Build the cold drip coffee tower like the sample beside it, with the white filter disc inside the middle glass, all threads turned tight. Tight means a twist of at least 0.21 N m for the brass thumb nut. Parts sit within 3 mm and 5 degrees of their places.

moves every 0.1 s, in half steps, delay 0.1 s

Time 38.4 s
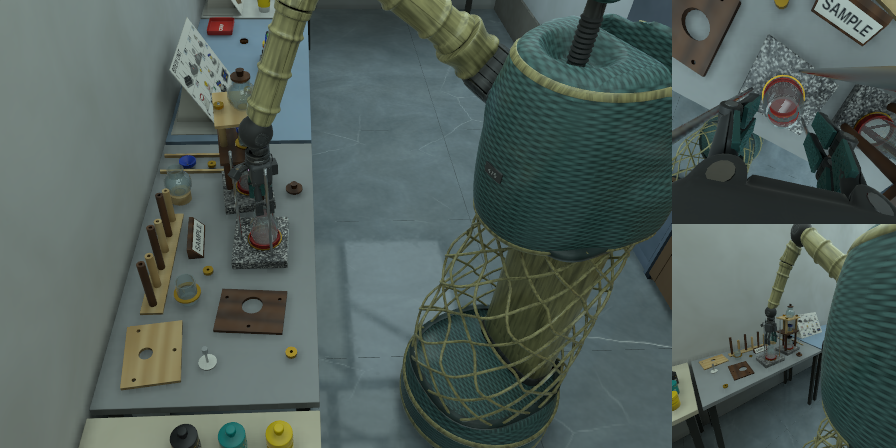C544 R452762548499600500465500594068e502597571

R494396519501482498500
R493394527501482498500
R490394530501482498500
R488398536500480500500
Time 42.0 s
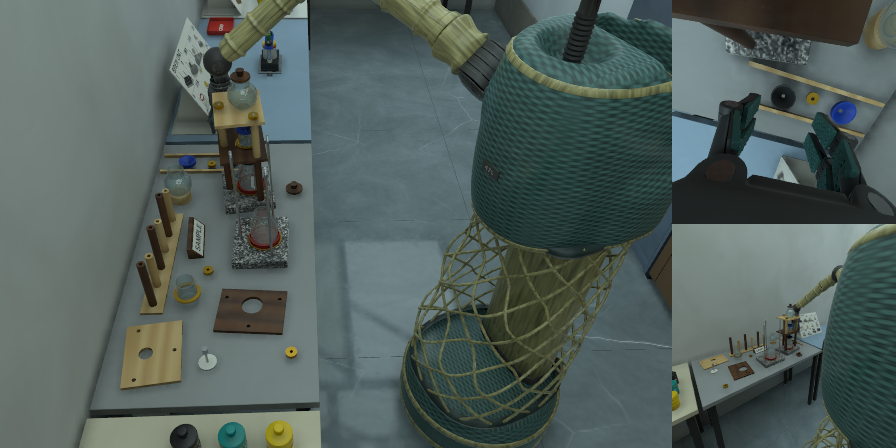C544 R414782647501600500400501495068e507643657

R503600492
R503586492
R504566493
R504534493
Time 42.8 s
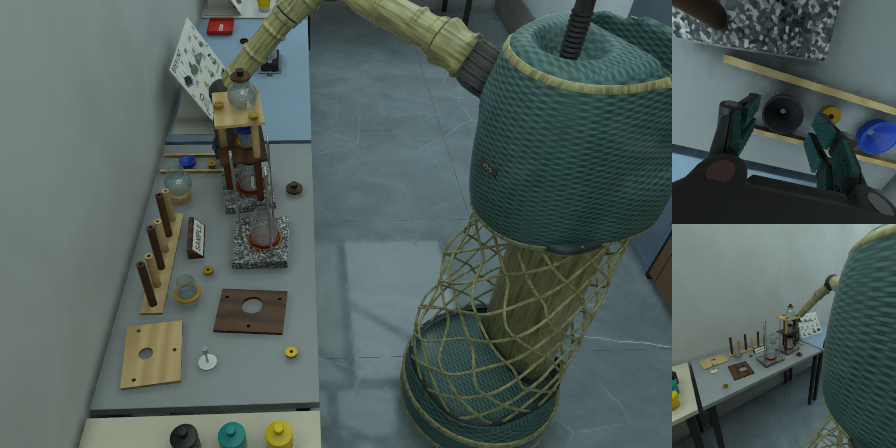C544 R414800647500600500400500495068e500653652

hold
R502498494
R504500493
hold
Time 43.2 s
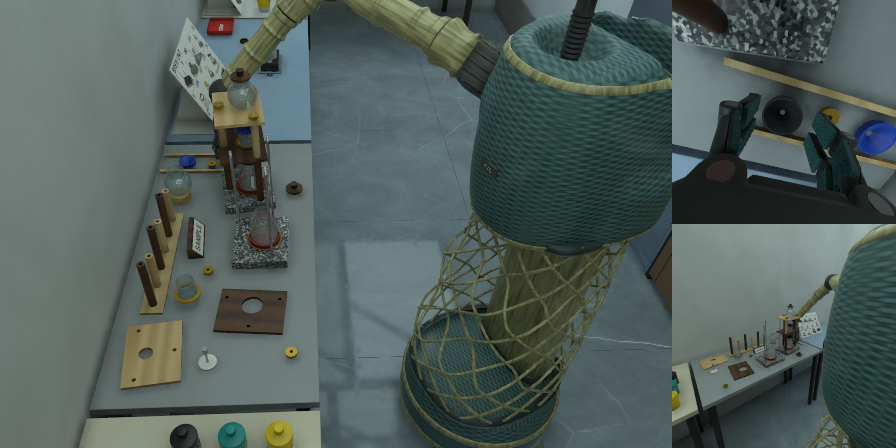C544 R414799646500600500400500495068e500653652

hold
hold
hold
R502512505
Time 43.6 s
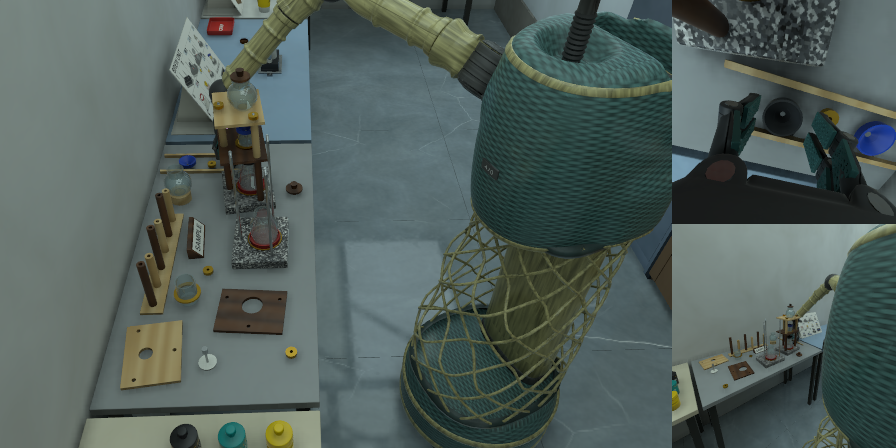C544 R415799646500600500400500495068e500654652

R501524509498498499500
R501530509
R501528504
R500522500
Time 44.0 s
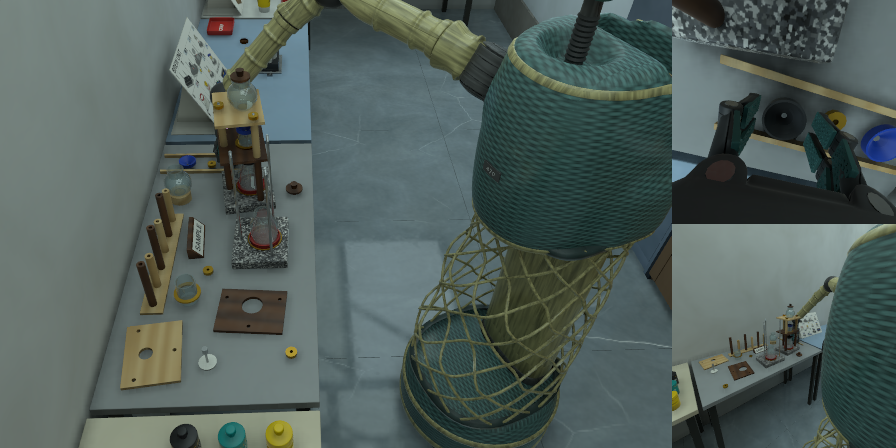C544 R415804647500600500400500495068e499660652

R500512500
hold
hold
R501500498500500500475
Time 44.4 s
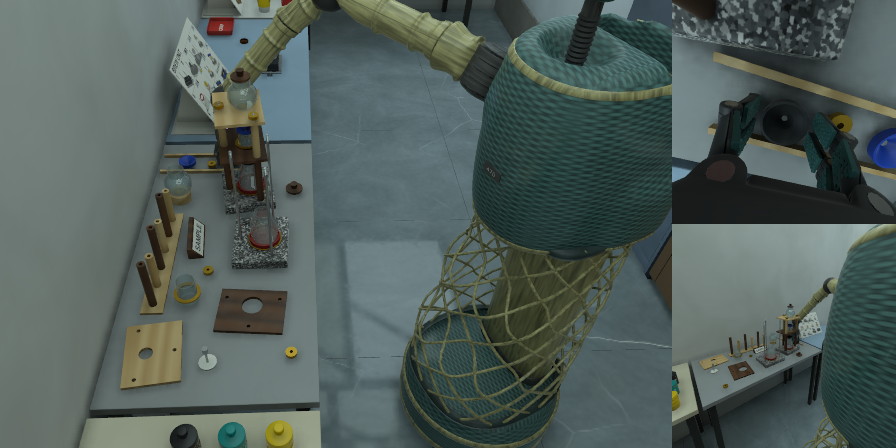C544 R415806647500600500400500495068e498661652

hold
hold
hold
hold
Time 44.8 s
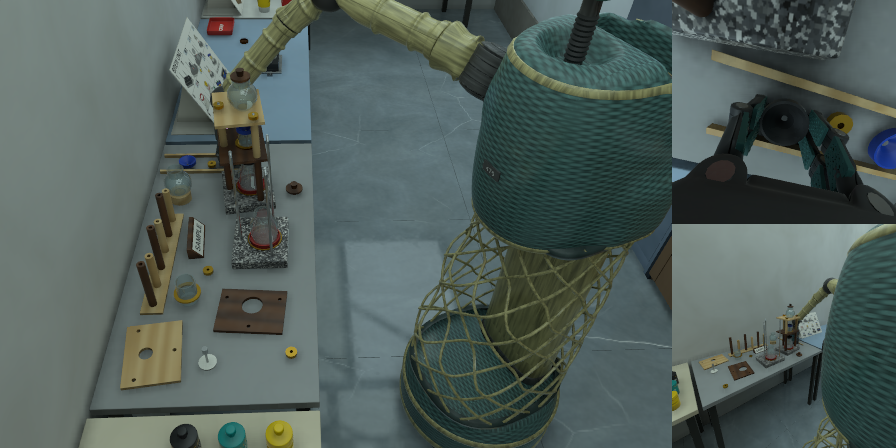C544 R414807648500600499400500495054e498661652

hold
hold
hold
R503494497
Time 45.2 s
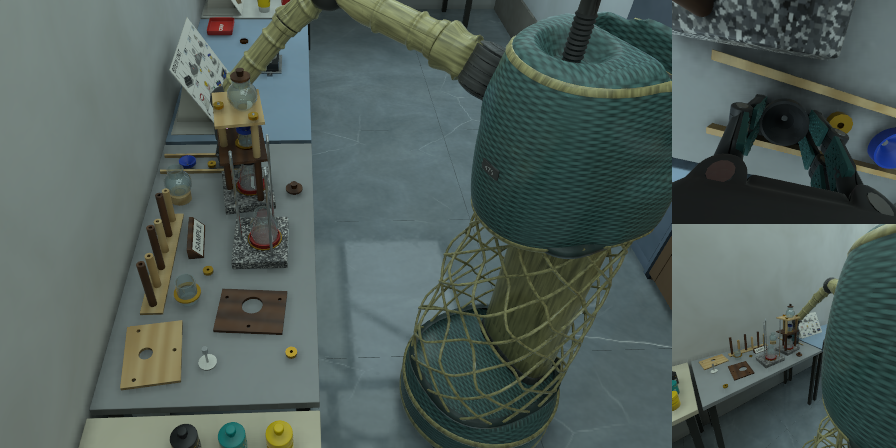C544 R414807648500600499400500495054e498660652

hold
hold
hold
R503484497
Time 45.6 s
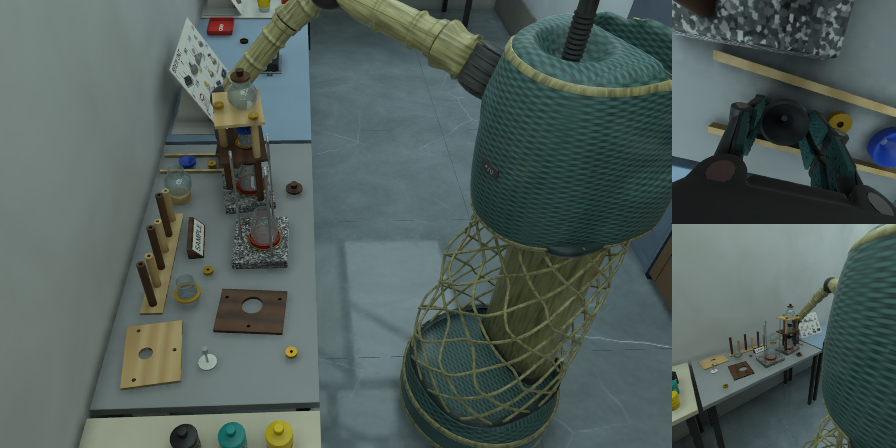C544 R414806648500600499400500495054e498659652

R503464497e513502517
R505436498e523486525
R503412497e526472524
R503396497e533464526
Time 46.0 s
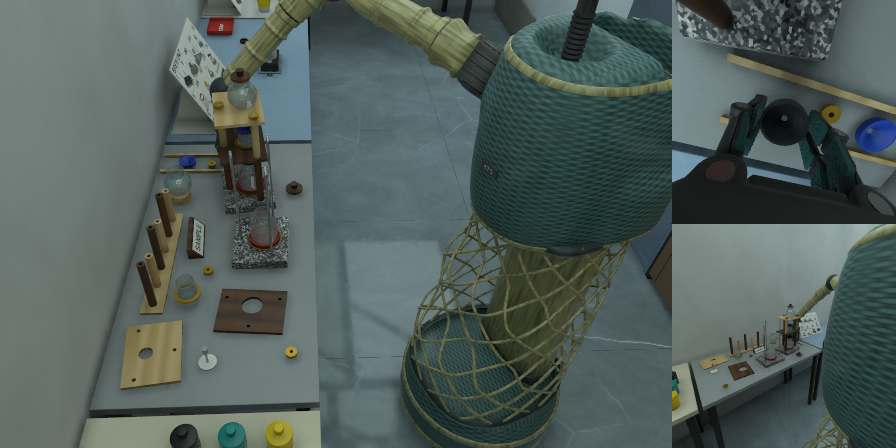C544 R415794648500600499400500495054e503651655

R503388499
R505386498
R504384495
R503386492
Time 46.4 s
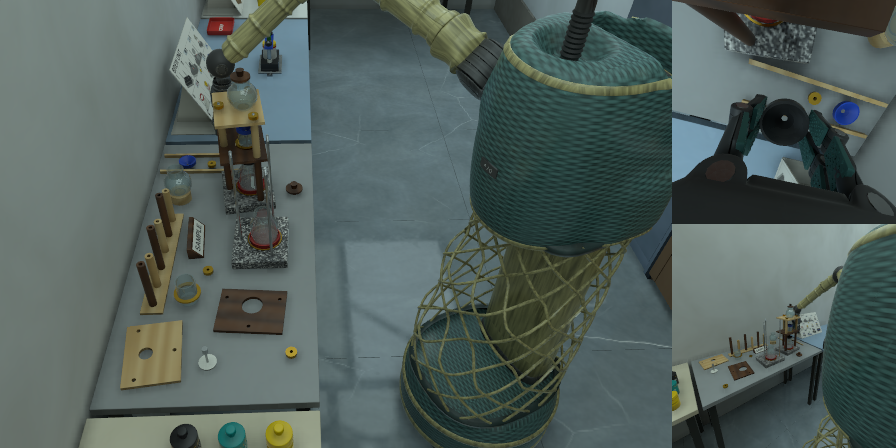C544 R415770648499600499400499495054e512637659

R503386491e527472513
R503388491e527476513
R502388488e525476508
R501388484e520474503
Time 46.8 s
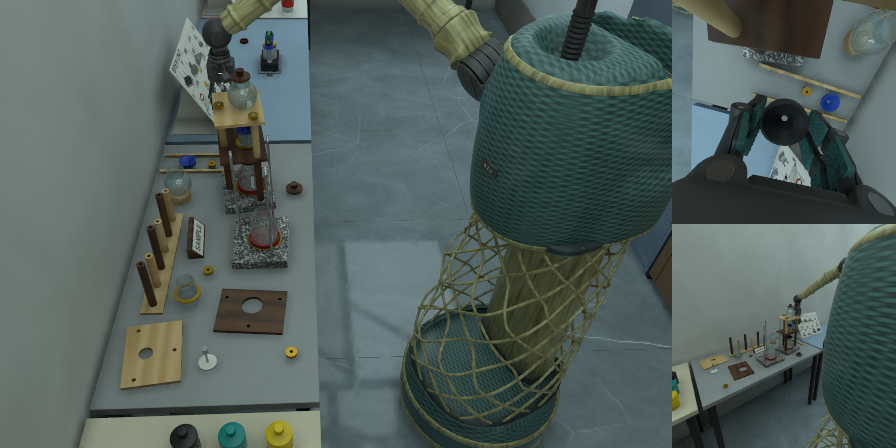C544 R415745647499600499400499495054e520625660

R503390480e519474500
R503392473e516474497
R503394467e513476492
R502396456e509474486
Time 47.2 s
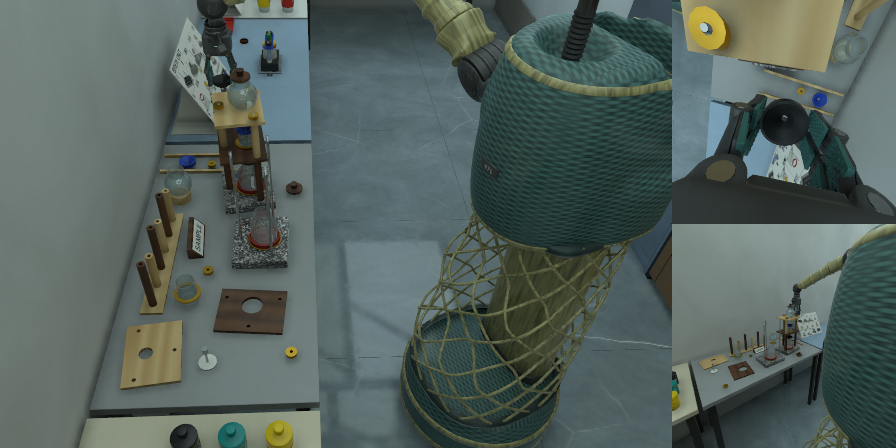C544 R416721641500600500400500495054e526614657

R503404448e506474483
R503412436e501472479
R504424425e498474474
R506434415e496474469
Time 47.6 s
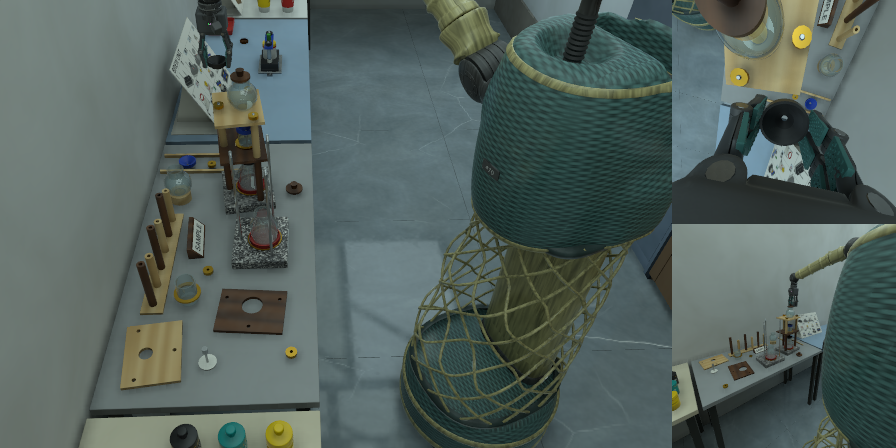C544 R417699625500600500400500495054e529604651

R508446408e495474466
R511458405e493474464
R514468403e494474462
R518478403e496472461
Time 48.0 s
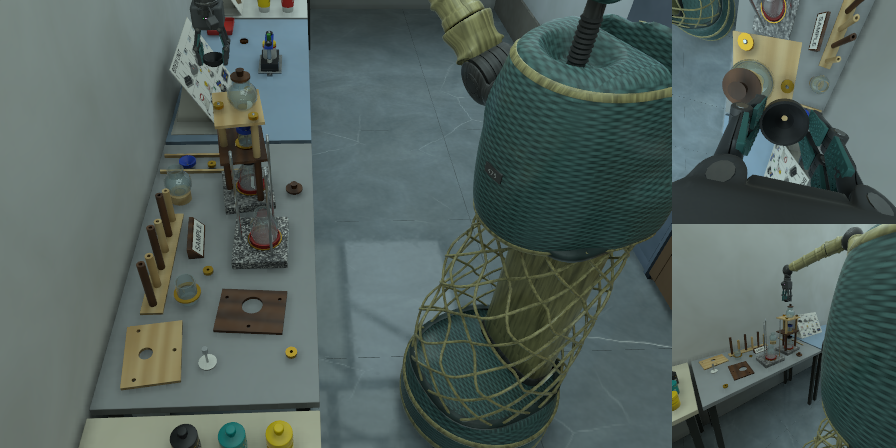C544 R419691606500600500400500495054e528597642

R525486401e499468460
R536490396e502468458
R545494393e505470460
R558502399500500500500e510472465
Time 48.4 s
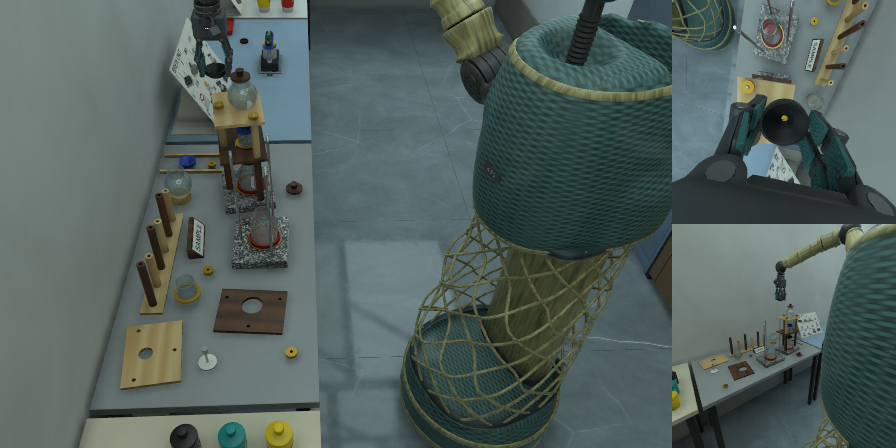C544 R426689584500600500400500495054e528590632

R563510407e512472470
R568522418e513474473
R571536427e511478474
R573550436e506484477
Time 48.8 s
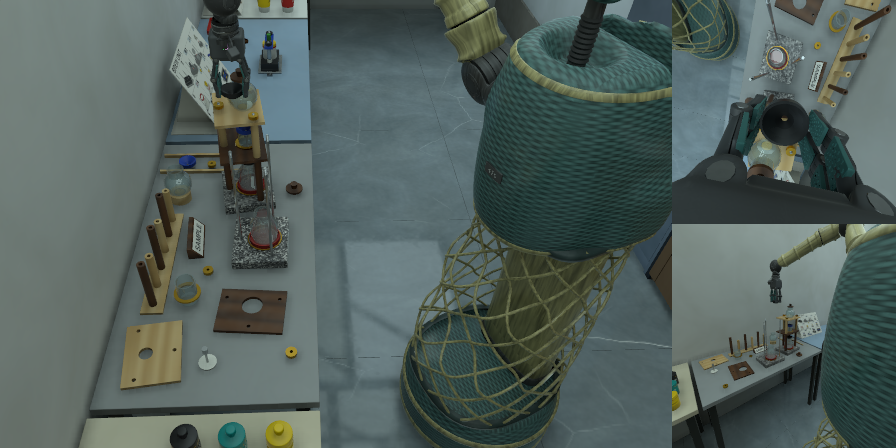C544 R441694566500600500400500495054e531584625

R569562441e498488474
R559578452e483498469
R545590460e469506466
R529602470e455516464
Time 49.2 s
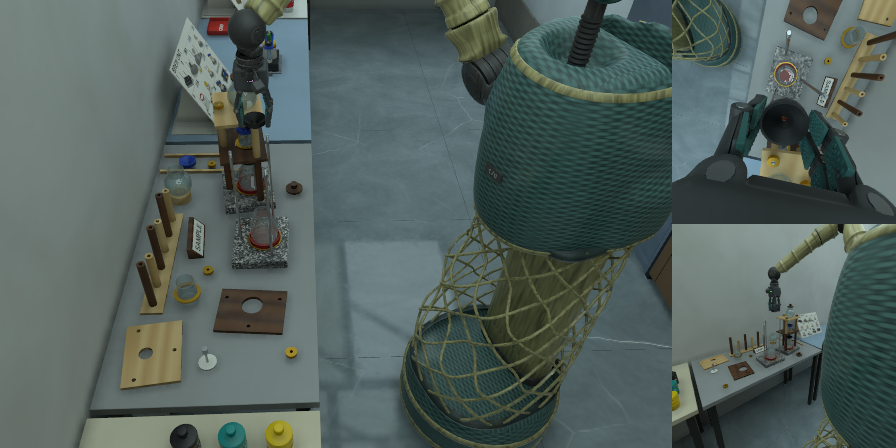C544 R454713554500600500400500495054e528582618

R517606476e447524459
R506608481e442532455
R501608484e438538453
R496610486e436544453
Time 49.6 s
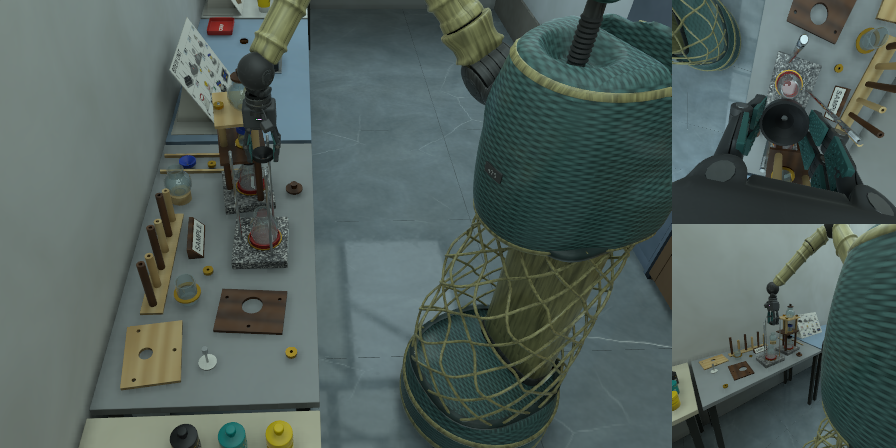C544 R456734550501600500400501495054e515589608

R491610489e435550450
R488610492e435556450
R487606494e440556452
R491590497e451552458
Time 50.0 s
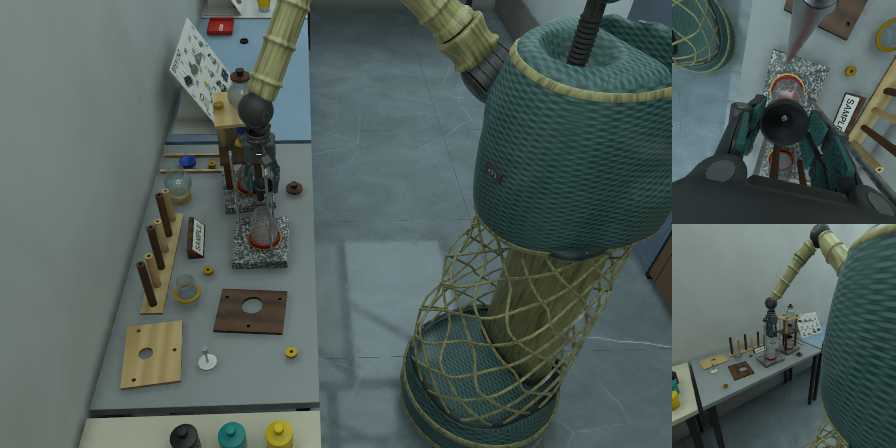C544 R453758548501600500400501495054e501601597

R494570498e462540468
R498536499e481522483
R500510500e494506494
hold
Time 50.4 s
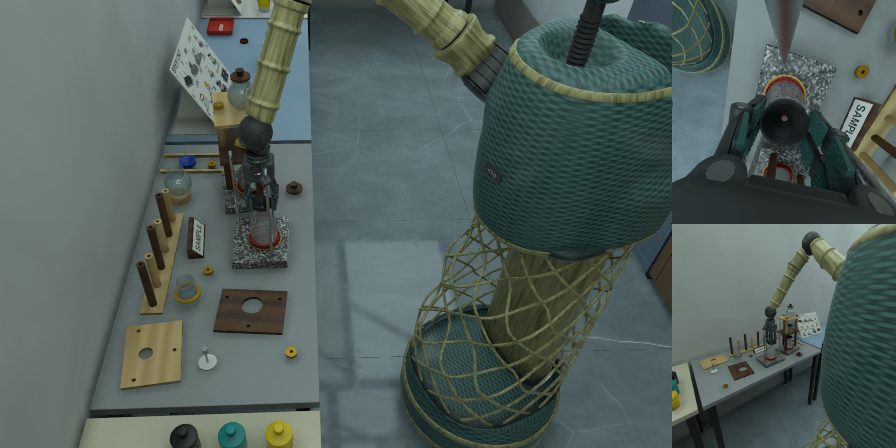C544 R453767548500600500400500495054e496607593

hold
hold
hold
R497500501
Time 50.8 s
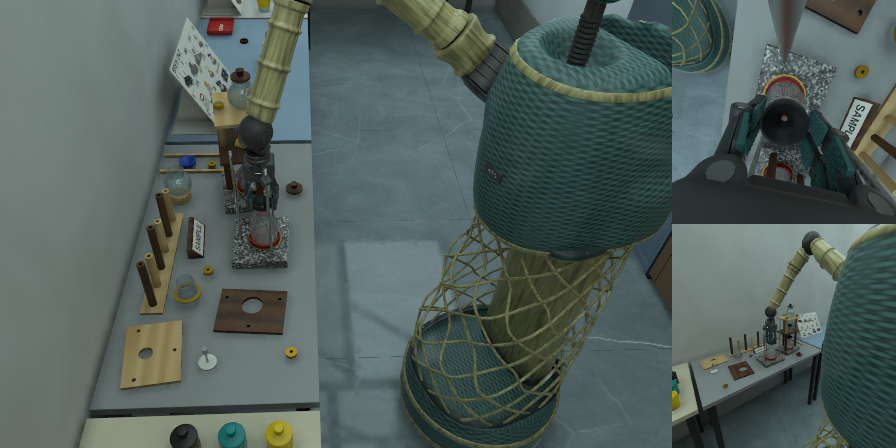C544 R453767548500600500400500495054e496606592

R497500501
R497500501
hold
hold
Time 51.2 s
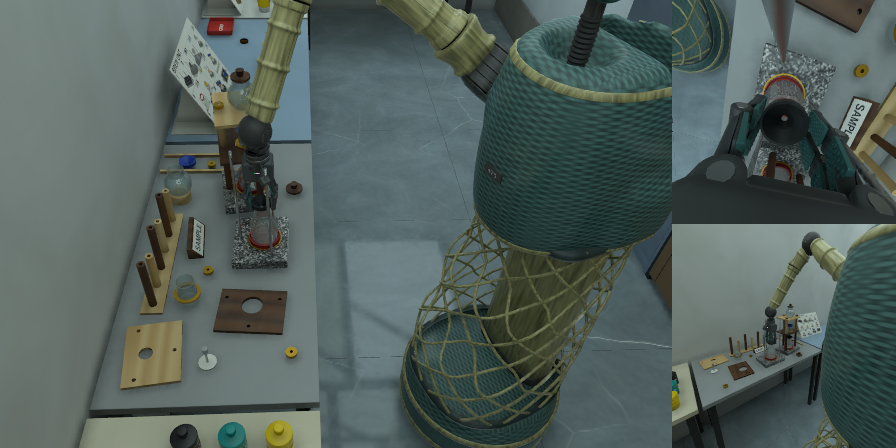C544 R452768548500600500400500495054e496607593

R503502499
R503512497
R505524498
R503528499
R501524498e489516490
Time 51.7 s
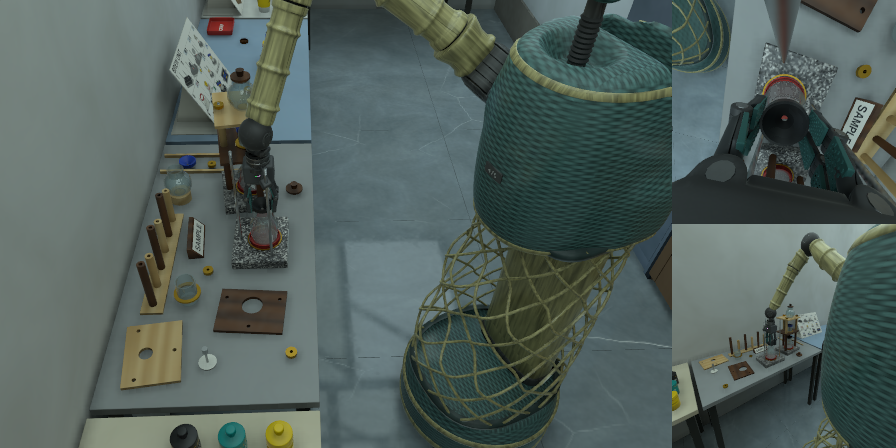C544 R453771548500600500400500495054e494609590

R501516498e492512493
R503510499e496506494
Re497504497
hold
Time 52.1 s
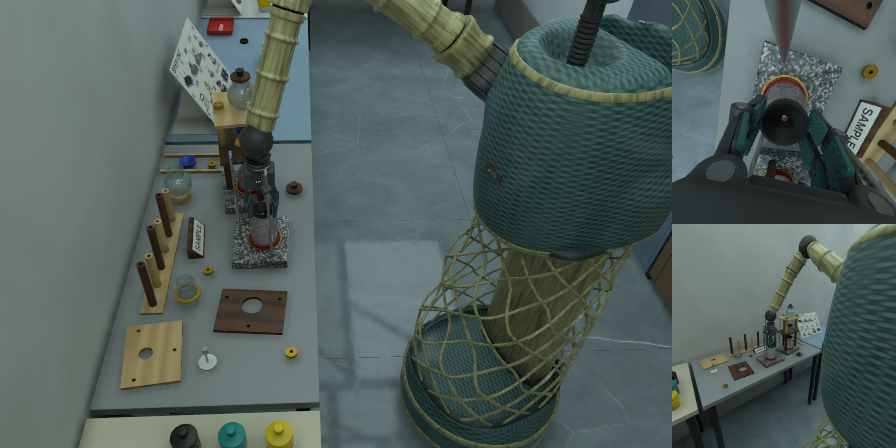C544 R453774548500600500400500495054e492611589

hold
hold
R500502500502500501517
hold
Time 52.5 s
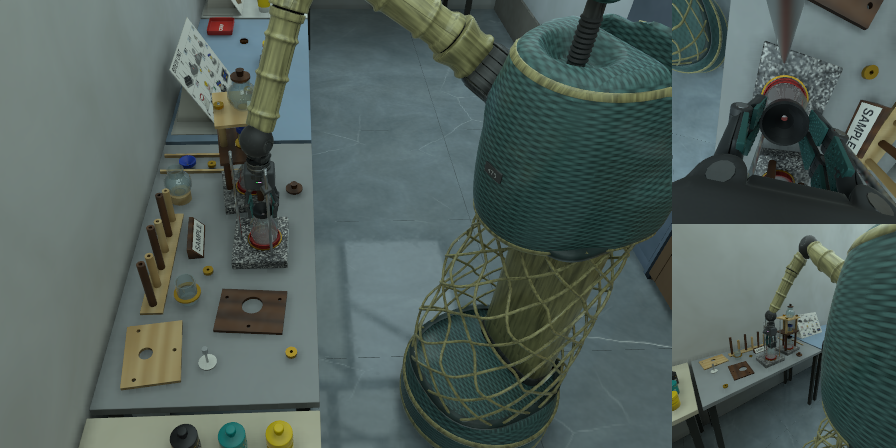C544 R453774548500600500400500495055e492611589

hold
hold
hold
hold
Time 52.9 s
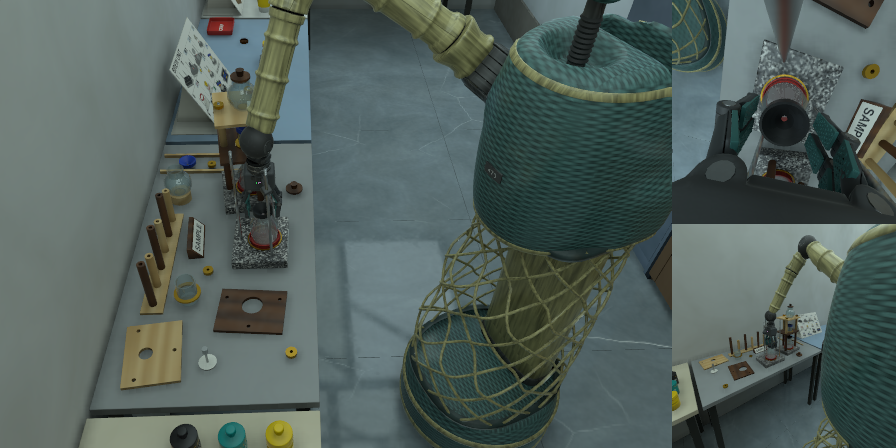C544 R453775548500600500400500495071e492611588

R501468498
R502436501
R507412504e545450549
R511402510
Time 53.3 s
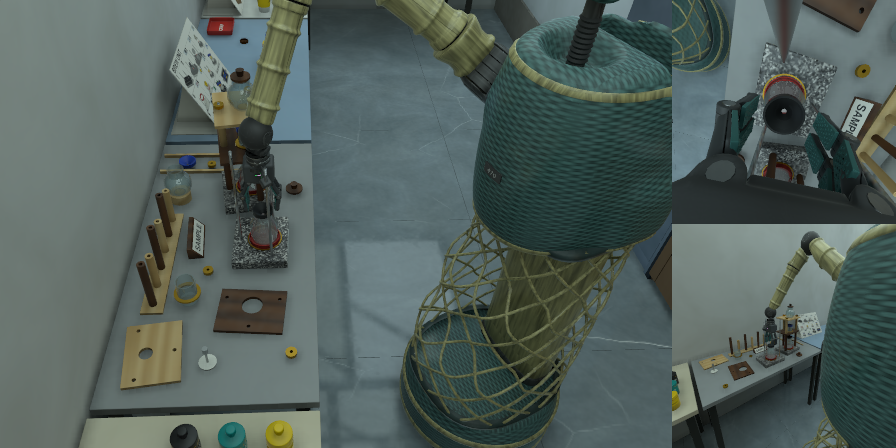C544 R453763549500600500400500495071e498604594

R513396513
R514396513498502499500
R515396511496510499500
R513394506492516499472
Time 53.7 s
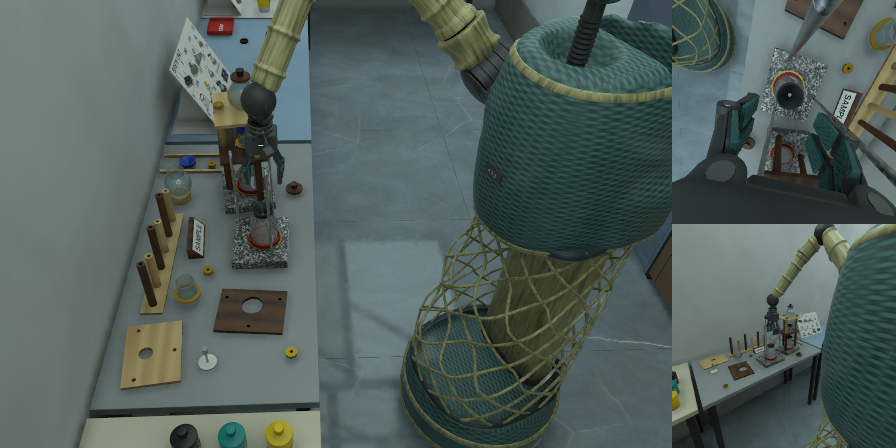C544 R456741551500600498400500498071e512591606

R504396493487522500500
R493400477485526499500e550476553
R476414454483528501500e528488529
R458432437482530502500
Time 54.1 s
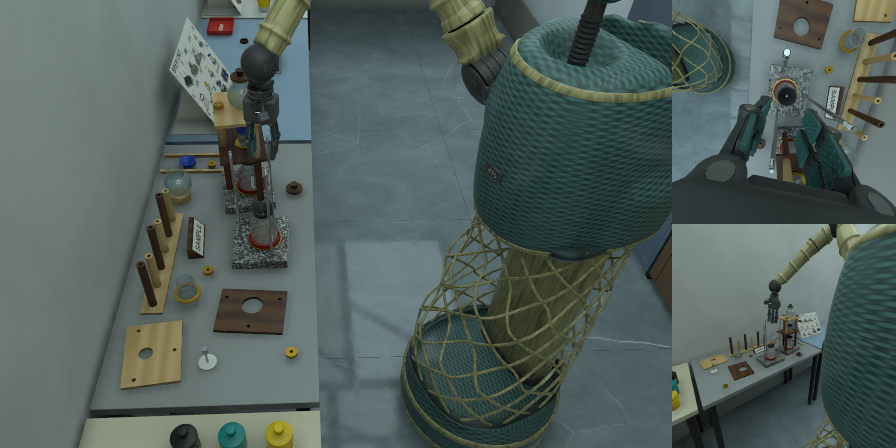C544 R453718545497599486402500519043e523585616

R440458427482532504500
R428480425482532504500
R422506431481532506500
R418526436480534510500
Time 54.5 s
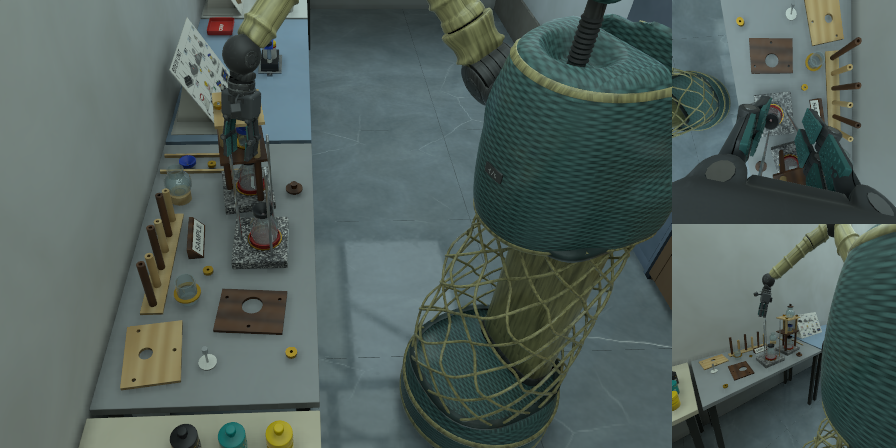C544 R440714531490597476408500539043e518587609

R419544439479534512500
R425554443481534513500
R431564447483536513500
R437572449482536515500
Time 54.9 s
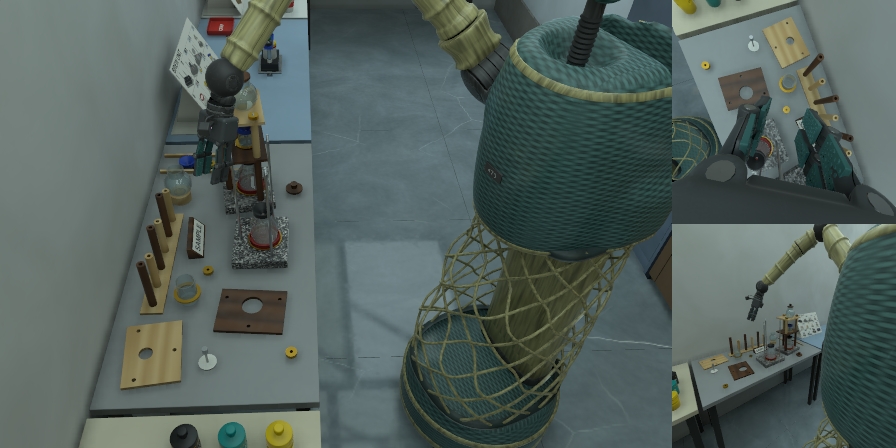C544 R423725519475591468421501562043e508592594

R445580452484534516500
R452584454485534518500
R459588452487534519500
R464590452488532517500
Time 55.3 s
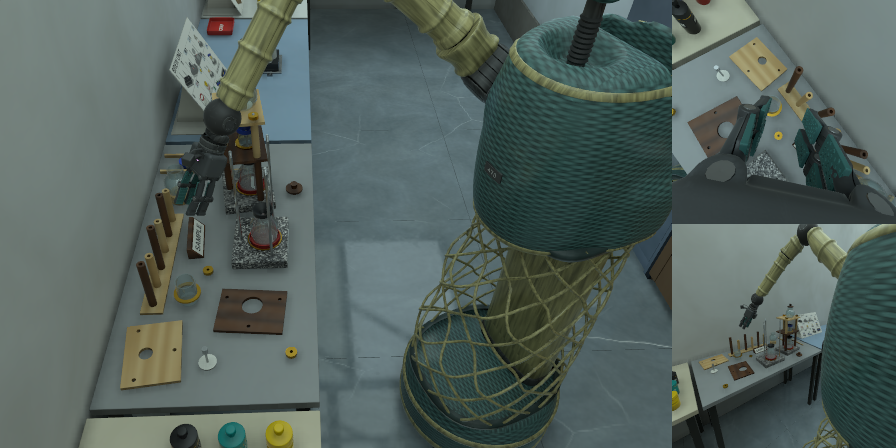C544 R412743509457584467440501580043e499600569

R464590452490532518500
R463592454492532518500
R459588454494528517500
R456582455494526517500
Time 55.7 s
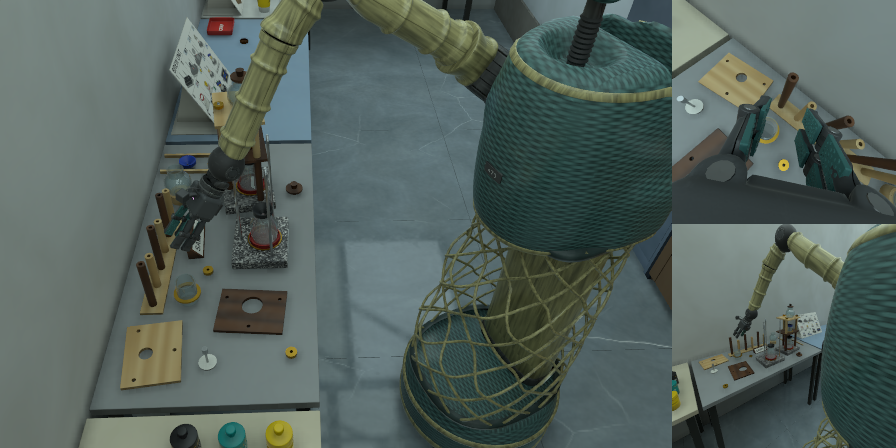C544 R404762499441576473459500591043e495615538

R455564466495520513500
R460546476497516509500
R475522487
hold
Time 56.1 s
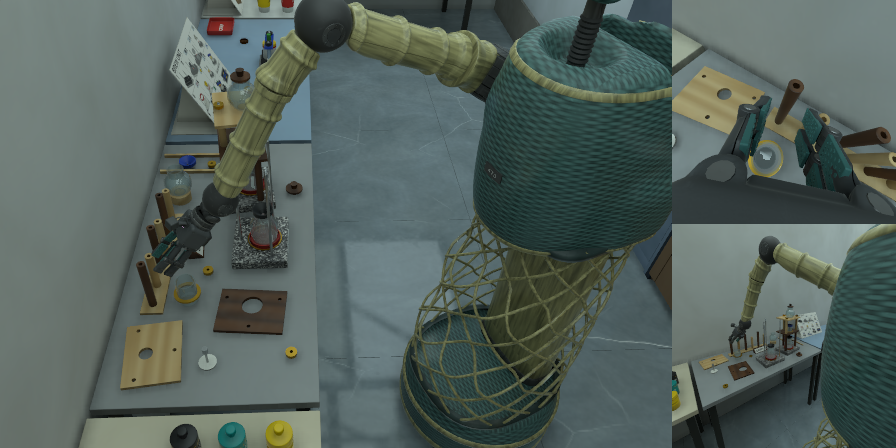C544 R395772493434572478470501595043e495628522

R500498500501500503500
hold
R497502501
R485506501
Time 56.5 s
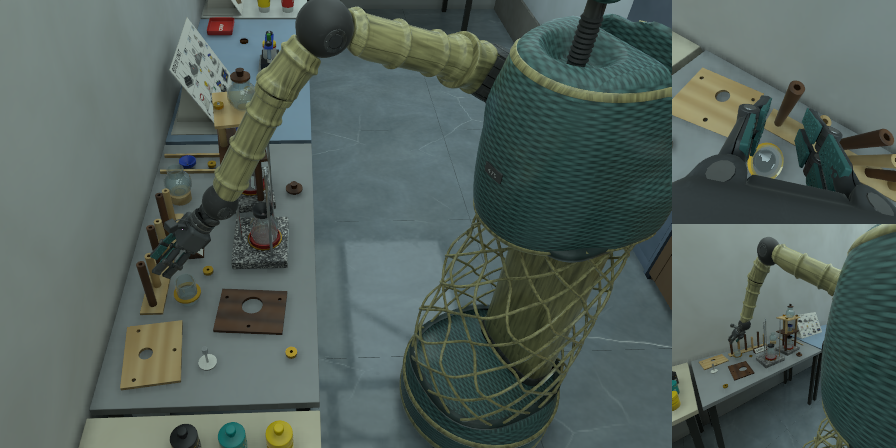C544 R395772493433571479470500595043e495628521

R470510500499500502500
R465516497
R465518492
R466514488
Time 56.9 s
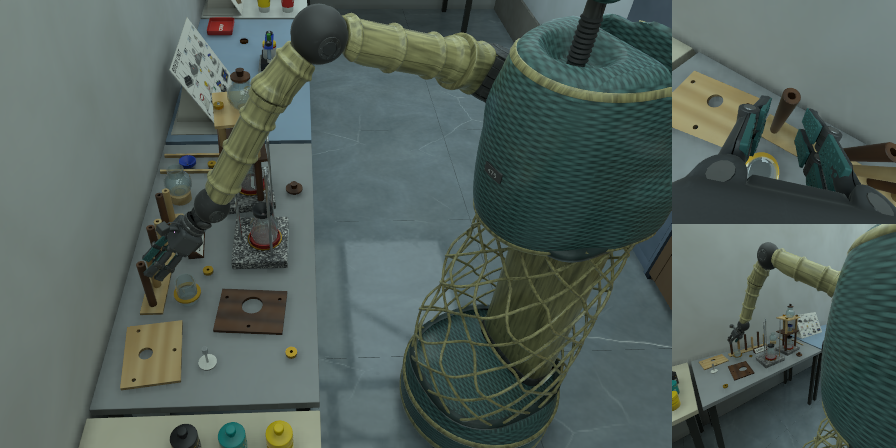C544 R388775492432570478470500595043e492634522

R470512488
R477508492
R487506495
hold
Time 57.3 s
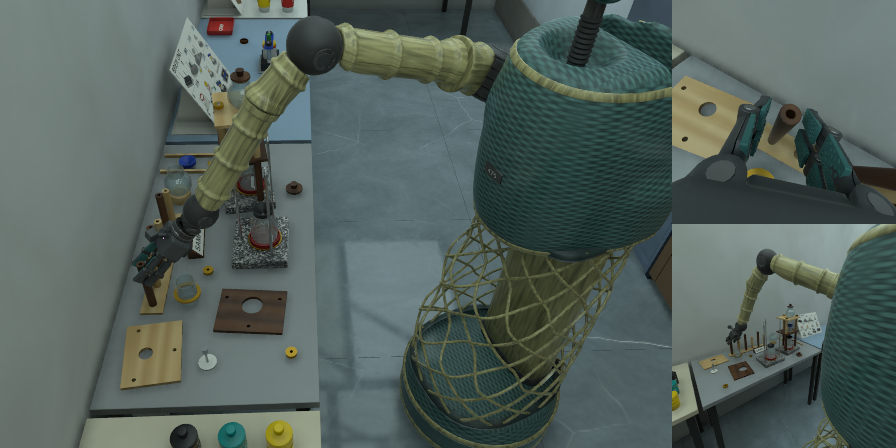C544 R382777490432570479470500595043e490639521

hold
R500498500501500503465
hold
R500500500500500500500
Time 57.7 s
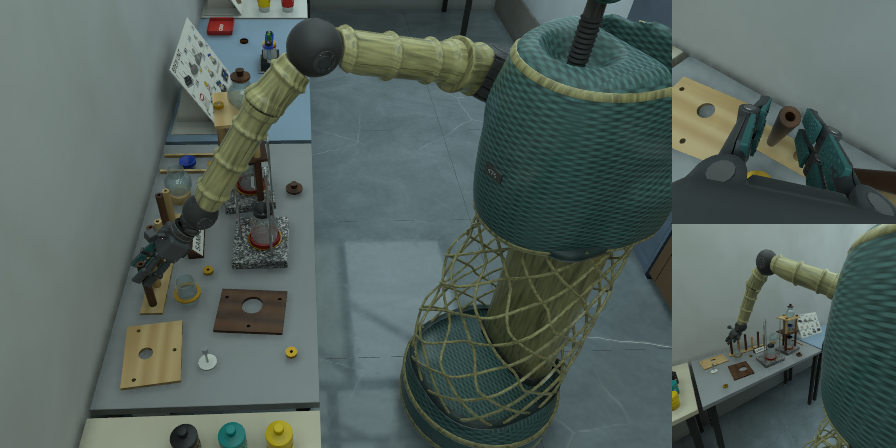C544 R382777490432570479470499595029e490639520

hold
hold
hold
hold
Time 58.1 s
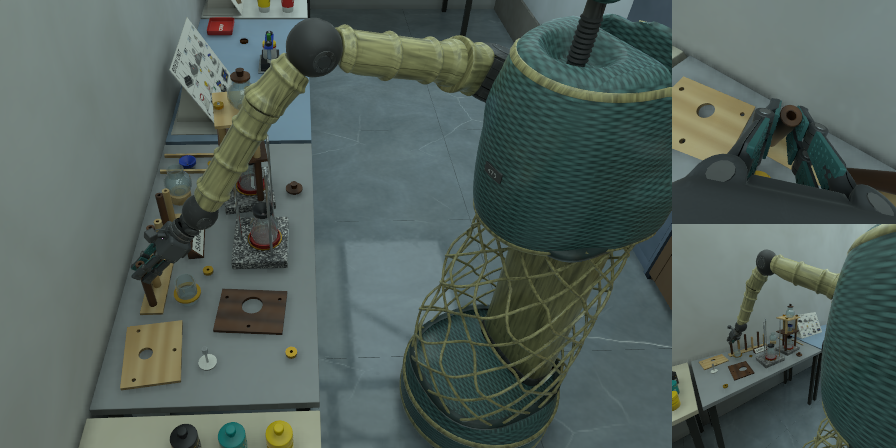C544 R382777490432570479470500595019e490639521

hold
R502472501
R502442501
R501418498
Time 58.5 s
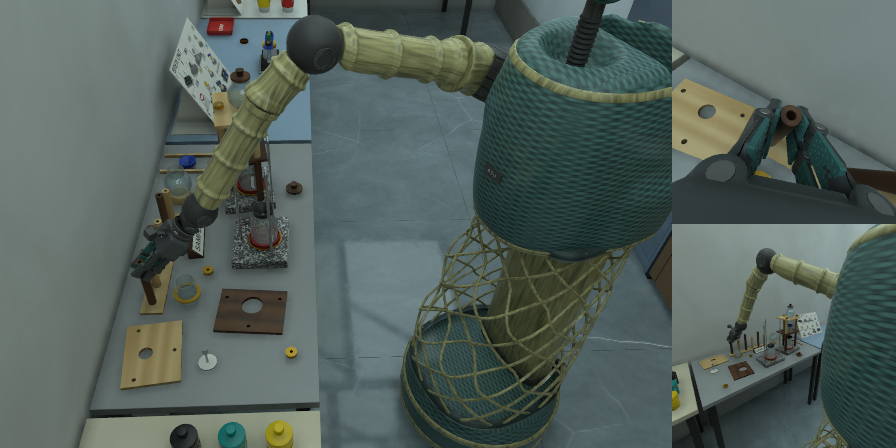C544 R382769490432570479470500595019e492635522

R503412499
R500410500
R500410500
R500412500
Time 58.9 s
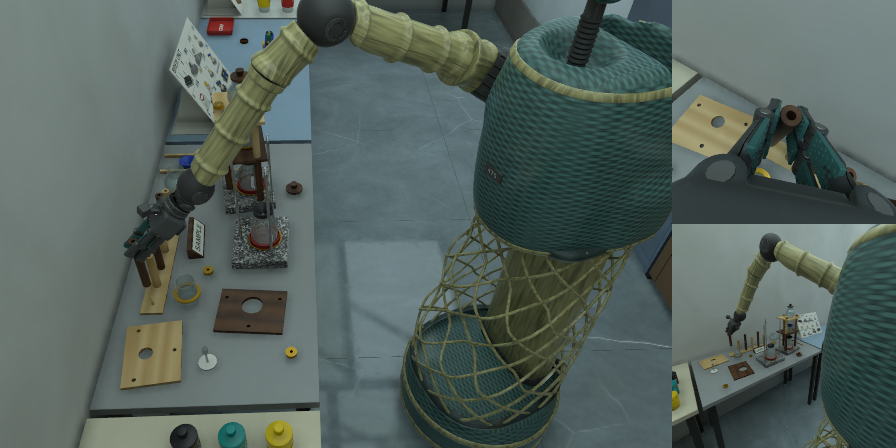C544 R382752490432570479470500595019e497620524

R500418500
R500436500
R500456500
R500478500
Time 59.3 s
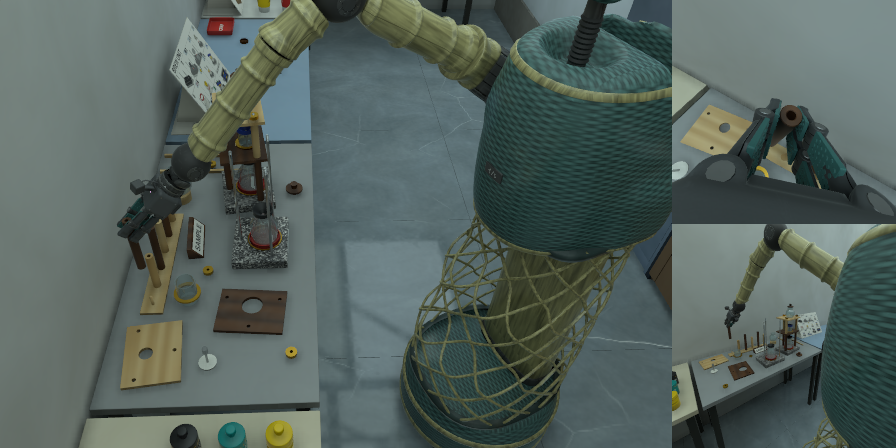C544 R382738490432570479470500595019e502611527

hold
hold
hold
hold
R509502499501500498500
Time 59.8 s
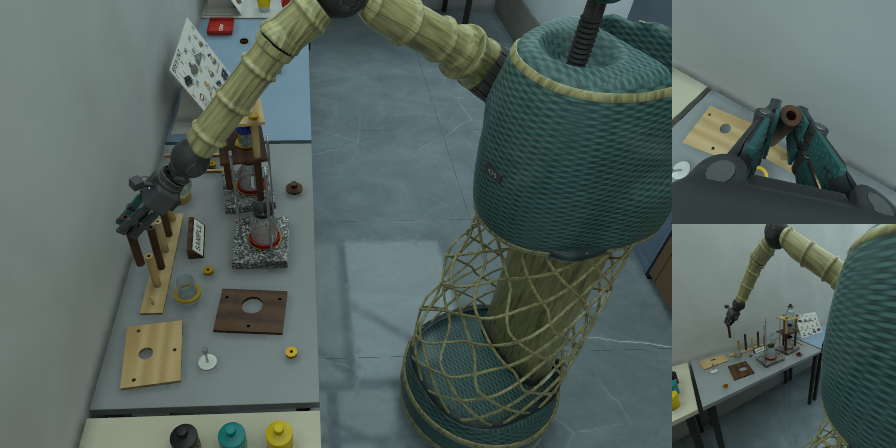C544 R382737490432570479470500595019e502611527

R523506500502502494500
R540510499504504489500
R558514499506506483500
R573516497507508479500
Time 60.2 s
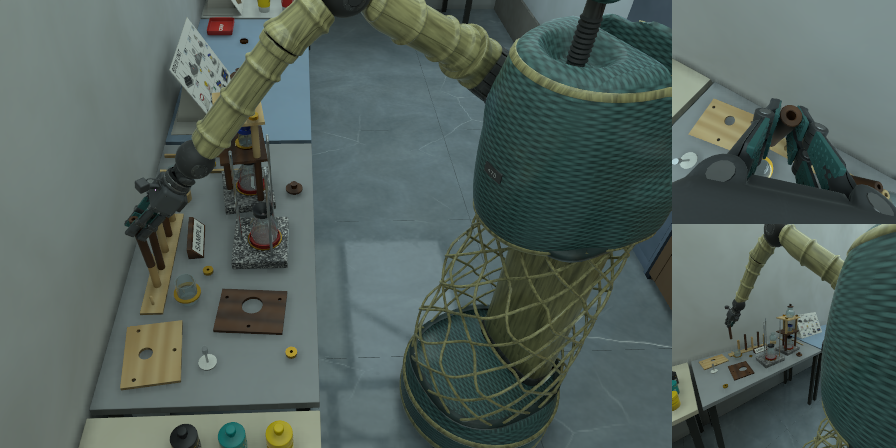C544 R391740490437576482472500596019e506608524

R587514500507512475500e536472474
R601510501506514470500e536462493
R617502504508516465500e533454515
R629492506507516460500e522448546
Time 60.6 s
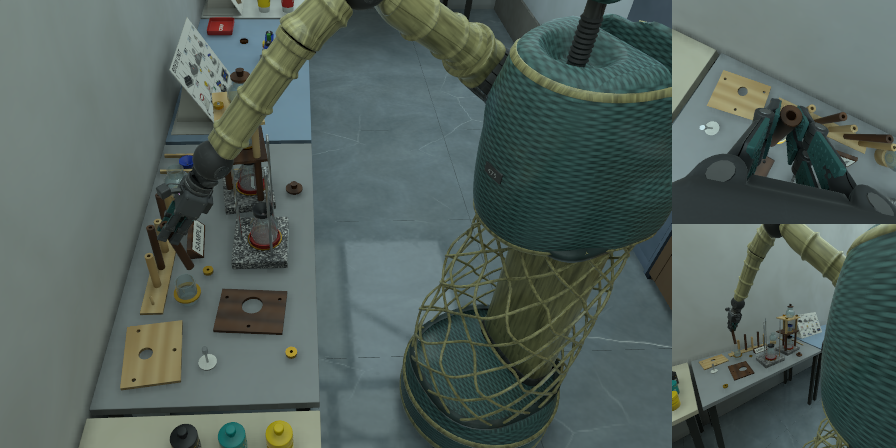C544 R412742490453588491482500598019e514600521

R626482507507516460500e508448575
R611478510504514463500e494456591
R593476513503512467500e486468597
R576474511501510473500e483478598
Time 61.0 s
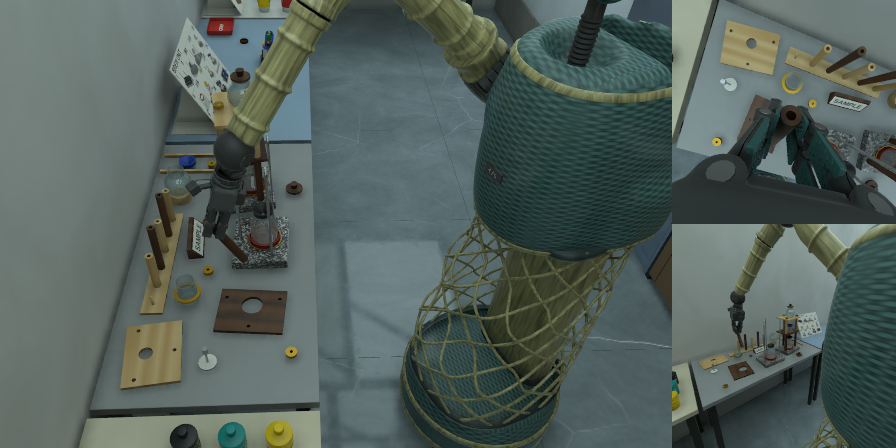C544 R436738492476597498492500600019e515591537

R568474511501508477500e483486593
R559474512501506479500e481492587
R551476511500506481500e482496578
R543478510499504483500e484500571
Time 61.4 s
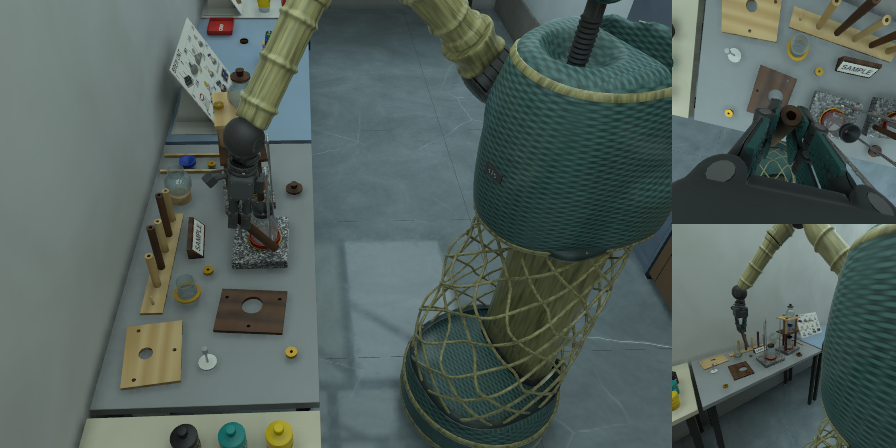C544 R449732495490600500498500600019e512588554

R537480510501502485500e488502561
R528482510499502489500e489504551
R521486507501502492500e490504541
R515490505500502494500e492504529
